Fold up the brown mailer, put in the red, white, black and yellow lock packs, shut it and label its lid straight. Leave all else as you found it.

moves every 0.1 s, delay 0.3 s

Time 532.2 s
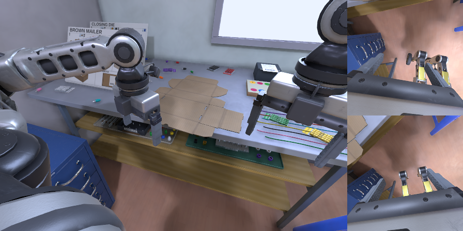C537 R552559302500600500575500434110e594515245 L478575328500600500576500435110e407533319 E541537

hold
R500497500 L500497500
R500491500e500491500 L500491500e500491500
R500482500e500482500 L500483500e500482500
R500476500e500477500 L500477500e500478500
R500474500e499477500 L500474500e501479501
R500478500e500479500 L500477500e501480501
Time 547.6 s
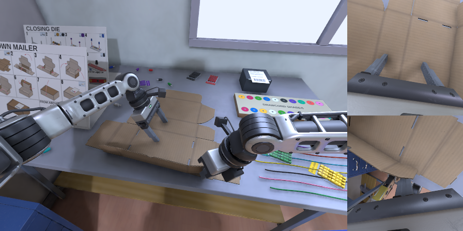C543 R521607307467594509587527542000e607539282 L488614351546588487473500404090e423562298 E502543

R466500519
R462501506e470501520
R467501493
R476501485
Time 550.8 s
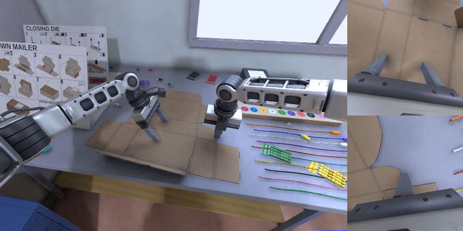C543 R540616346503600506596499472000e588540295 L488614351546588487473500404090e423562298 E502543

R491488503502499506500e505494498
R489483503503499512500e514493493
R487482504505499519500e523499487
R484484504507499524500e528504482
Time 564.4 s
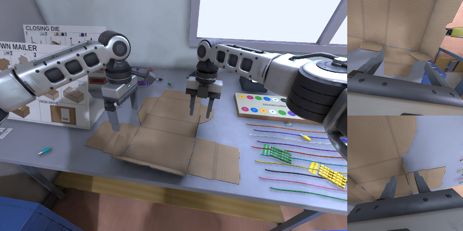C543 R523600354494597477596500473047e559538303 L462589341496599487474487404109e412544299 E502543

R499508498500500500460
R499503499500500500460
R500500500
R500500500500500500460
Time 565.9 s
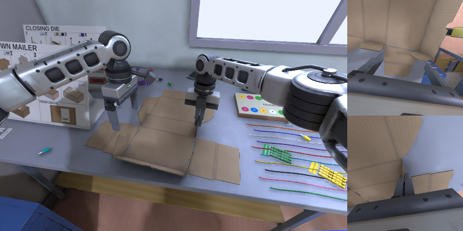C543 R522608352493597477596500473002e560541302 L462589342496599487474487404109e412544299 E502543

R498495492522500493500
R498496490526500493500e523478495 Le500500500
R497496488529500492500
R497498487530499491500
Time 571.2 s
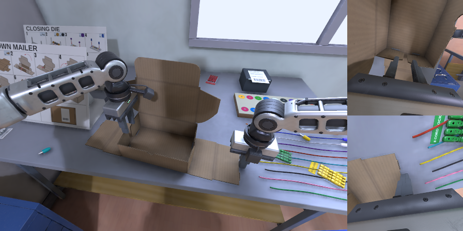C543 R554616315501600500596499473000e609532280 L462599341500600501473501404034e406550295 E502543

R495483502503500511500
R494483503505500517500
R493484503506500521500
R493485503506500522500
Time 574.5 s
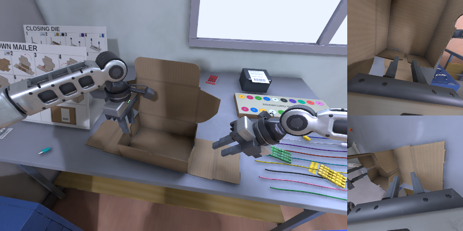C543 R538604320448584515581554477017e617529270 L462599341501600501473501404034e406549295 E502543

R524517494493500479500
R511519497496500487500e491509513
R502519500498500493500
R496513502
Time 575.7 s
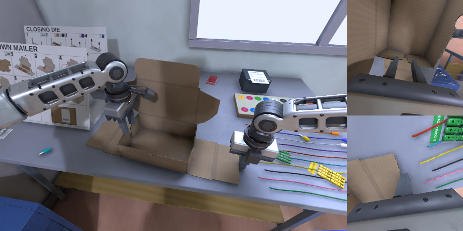C543 R554617315501600500596499471000e607528282 L462600341500600501473501404034e406550295 E502543

R494485503502499509500
R493482504505500516500
R493482503506500521500
R492483504507500524500
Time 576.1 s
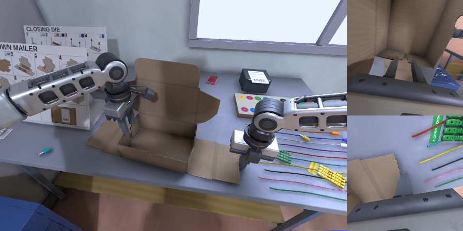C543 R554615315499600500596501472000e610527280 L462600341501600501473501404034e406550295 E502543

R491485504507500525500
R491485504507500524500
R491486504506500521500
R493489503505500516500
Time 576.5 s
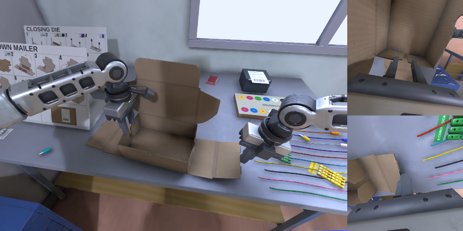C543 R551607316469595509591532474000e620530265 L462600341501600501473501404034e406550295 E502543

R496494503503500509500
hold
hold
hold
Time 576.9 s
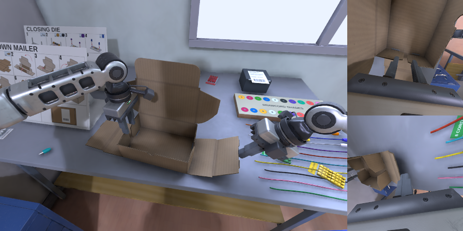C543 R548602317445582516579558477000e624533257 L462600341501600501473501404034e406550295 E502543

R495495502502501506500
R489489504504501512500
R484484505504500516500
R479480506505500517500
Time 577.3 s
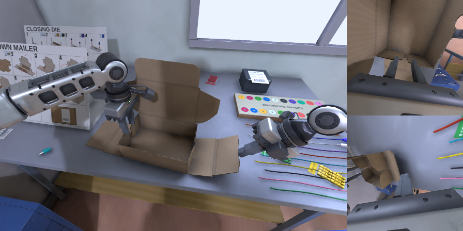C543 R548601317443580516577559478000e624533256 L462600341501600501473501404034e406550295 E502543

R476479508504500515500
R474480508503500511500
R472484509502500507500e494498516
R472491509
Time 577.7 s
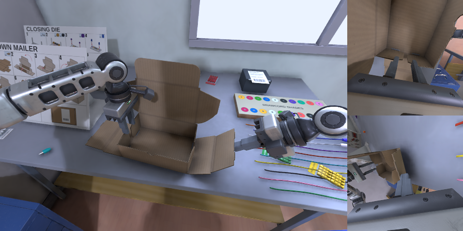C543 R541594319426564522561577482000e625536255 L462600341501600501473501404034e406550295 E502543

R476506508499500496500
R483520506497500492510
R493527503497500492509
R502527500498500494529
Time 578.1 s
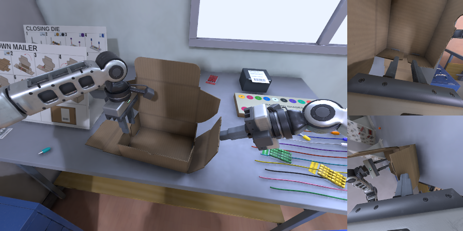C543 R529587322421557523555582484000e621534264 L462599341501600501473501404034e406549295 E502543

R505523499499500496500
R505518499499500498540
R503510500500500499521
hold
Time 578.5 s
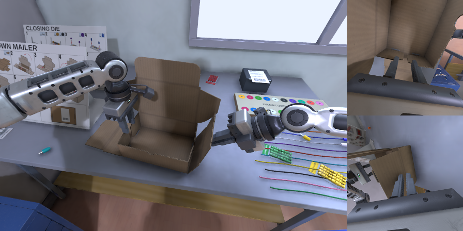C543 R527598323428566521563575481025e618535269 L462599341501600501473501404034e406549295 E502543

R500501502
hold
hold
hold
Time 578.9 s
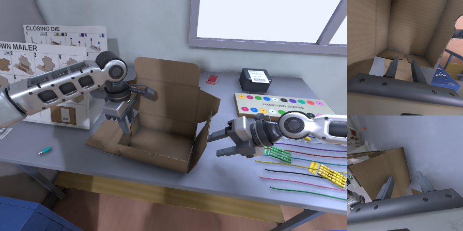C543 R528601323428567521564575482059e618535269 L462599341501600501473501404034e406549295 E502543

R492502503499500500509
R484502506
R478498508e485492521
R476493508500500499503e485487521
R475490509e484486521
R474491509501501498500
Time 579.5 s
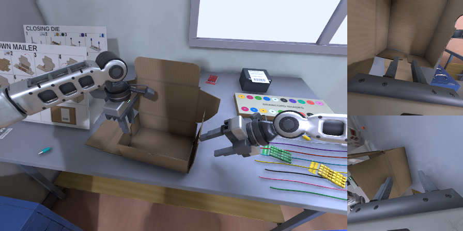C543 R524601324428567520564575481068e614534274 L462599341501600501473501404034e406549295 E502543

R475495509502502493500
R478502507503503487497e461458530
R486505506504503483500e466469523 L498513499
R494505504504504481495e477488515
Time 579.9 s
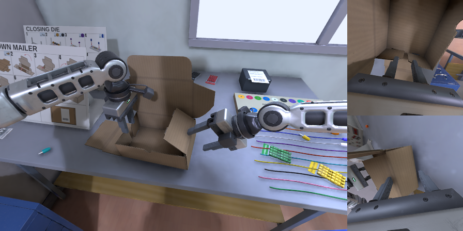C543 R514597327430568523565573482070e606526283 L461599342500600501473501404037e405549295 E502543

R498506504505505480500e480496513 L497513499499500501500
R499507504505505480496e475493514 L497514499499500501492
R500508504505505480500e469492515 L497514499
R501509505506505480497e467493515
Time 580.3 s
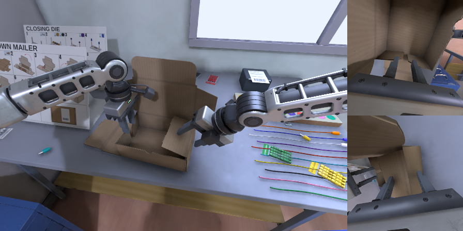C543 R510598329450581530581556482061e594517291 L462599341501600501473501404034e406550295 E502543

R502509505507505481500e464495514
R503512505507505481496
R504513506507505481500
R505515506506506480496
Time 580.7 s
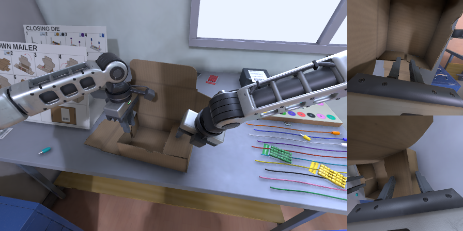C543 R510601330478589540592532480054e580514297 L462600341500600501473501404024e406550295 E502543

R507516504504506480500
R509516503502505481494e462506505
R510515503499504484500e473511504
R509512502497503487493e488518504
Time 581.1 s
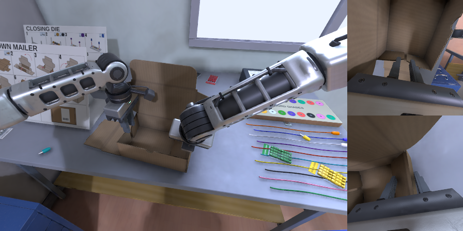C543 R511606332507586550596507474046e563516302 L462600341500600501473501404024e406550295 E502543

R508507500498502492500e497513502
R510506499498502496489e503507501
R512505498e506502500
R515504497498501498490
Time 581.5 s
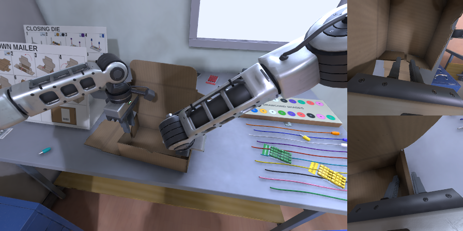C543 R514610333527583549594488469035e556521303 L462601341501600502473502404024e406550295 E502543

R514504497498502497490
R513504498497502496482
hold
hold
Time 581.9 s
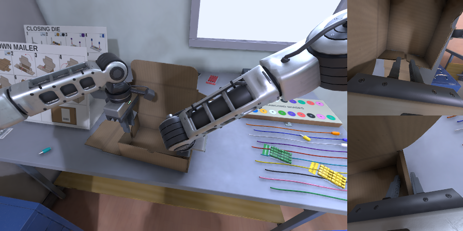C543 R516609332525582551595489470026e559520303 L462600341501600502473502404024e406550295 E503543

R507507499
R505510500
R505514500
R505518500
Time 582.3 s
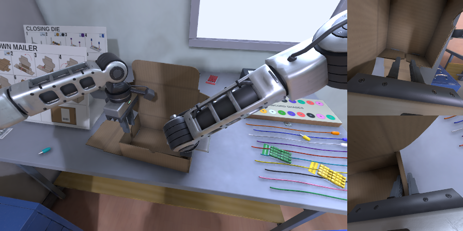C543 R517609332526582550595489470015e559519303 L462600342500600501473501404026e406550295 E502543

R505521500
R505524500e497518502
R505525500e499521502
R505524500498502497504e499522502 Le499500499
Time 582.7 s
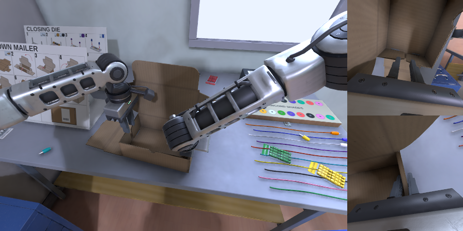C543 R517609332527582550594488470015e559520303 L462600342500600502473502404026e406550296 E502543

R505524500e496520502
R505524500498502497510
R504523500498502497503
hold
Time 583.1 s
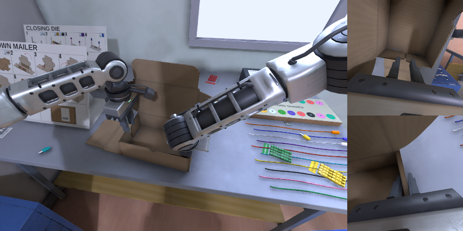C543 R517610332526583550595488470017e561523303 L462600342500600502473502404026e406549296 E502543

hold
hold
hold
R503510503
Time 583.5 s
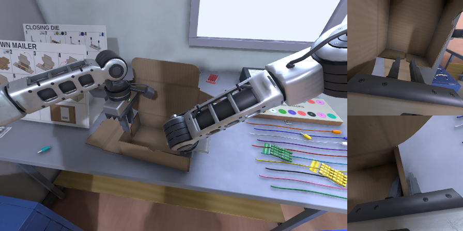C543 R517611331527584547594487470021e561523303 L462598342500600502473502404026e406548296 E502543

R502505504502501498500
R501499505503500502500 L498508498
R500495506504499506500 L497505497
R500495504505498508500 L497502497
R497496501504497508480 L497498496499500500500
R498498500502498505500 L498496497
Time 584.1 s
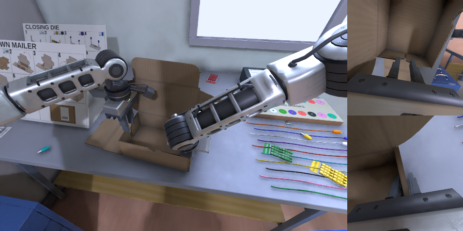C543 R518610332524584548595490470020e564522302 L462598341500600501473501404025e406548295 E503543

L499493499
L499492499
R501501501 L499492499
R507501502 L499493499
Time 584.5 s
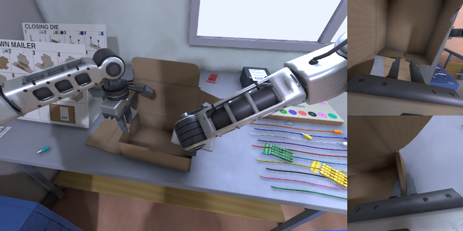C543 R517609332515584552596500473009e568522301 L461597340500600500473500404026e405547294 E502543

R515501504 L500494499500499500497
R526500506 L503497503500493500500
R533500508500499500500e535503490 L507500508500485499492
R537501510e540507487 L513502514500475498500
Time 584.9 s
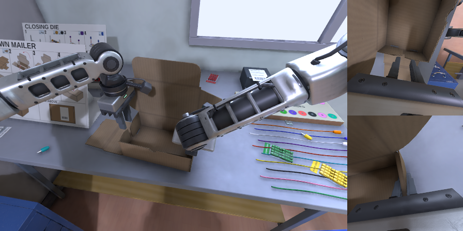C543 R519609333515584552596500473009e571521301 L460593339500600501473501404024e404546294 E502543

R537501510e539511485 L517503518501467497494
R537500510 L519504520501463496500
R536501509500499500500e534504482 L518505521500461496492
R537500510e531505481 L515506521500461497500
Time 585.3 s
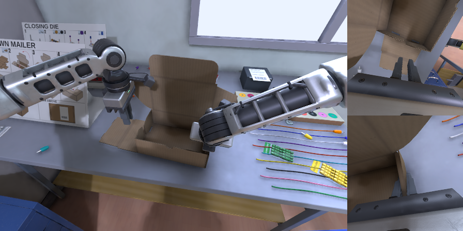C543 R534608336514584552597500474009e587523295 L464592344502600501501501400008e410547297 E502543

R537501510e532510478 L510509520500461499500
R536501509500500500500 L502515520499461500500
R535500509500499500500 L494520520498462501500
R527500507501499501500 L488524518497464502500e514503503
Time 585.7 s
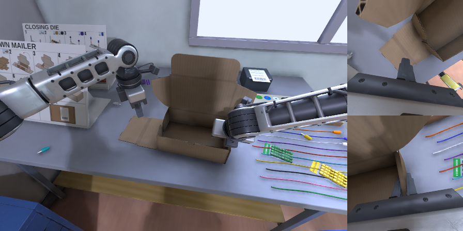C543 R550609341513584552597500475009e601527287 L471595353506600504556500417000e418549301 E502543

R518501504501500503500 L486526515497467503500
R508501502 L489525510498477502500
R502500501 L495524505499488501500
L499520502
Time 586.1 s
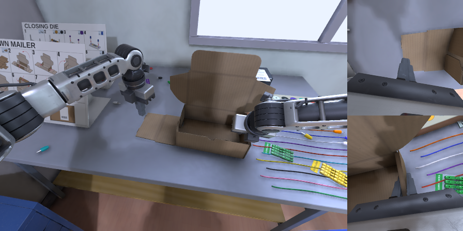C543 R563609344512584553597502476009e609527280 L468604361502600502592499460000e425551302 E502543

L501516500500499500500
L500509500
hold
hold
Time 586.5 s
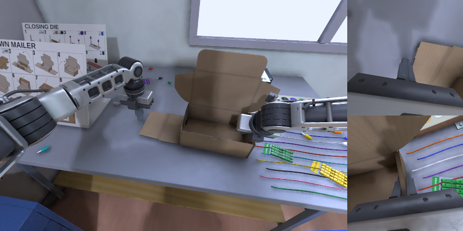C543 R564609344511584553597503476009e610527279 L466614363500600500597500476000e428555302 E502543

L503503499
L506503497
L510503496
L512503495
L512503496
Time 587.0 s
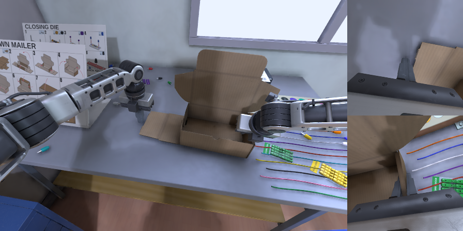C543 R564609344511584553597503476009e610527280 L467614363500600500597500477000e428555302 E502543

L511503496
hold
L507502498
L506499498
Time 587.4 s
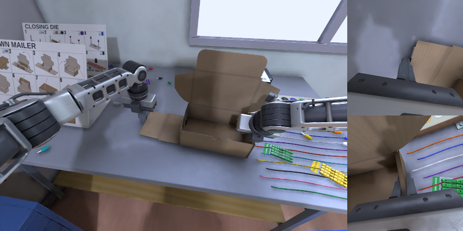C543 R564609344511584553597503476009e610527280 L470614362499600500597501477000e430555302 E502543

L506494498499501498500
L506486498498501493500
L507481498497500486500
R497500500500500500500 L507482498495500481500
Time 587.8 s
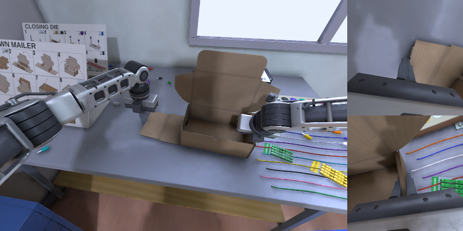C543 R565609344512584553597502476009e610527279 L470614362499600500597501477000e430555302 E502543

R498500499500500499500e499505501 L508484498494501478500
R498500499500500499500 L508485498494501476500
L509485497495500476500
L510484497495500476500
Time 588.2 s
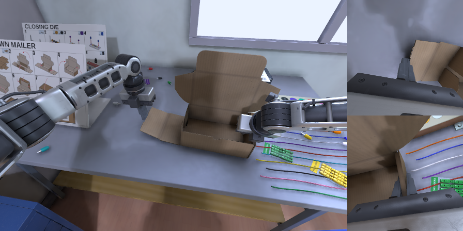C543 R565609344513584553597501476009e609527280 L472607361520598495595479477000e425555301 E502543

L512483497494500476500
L515481497494500477500
L518479496495500478500
L523477494495500480500e503503499
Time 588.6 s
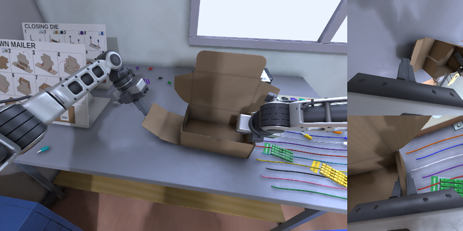C543 R564609344513584553597500476009e609528280 L476600360553584487581445480000e422558299 E502543

L527476493496500484500
L530479493497500490500
L530486493499500495500
L527500493501500502500
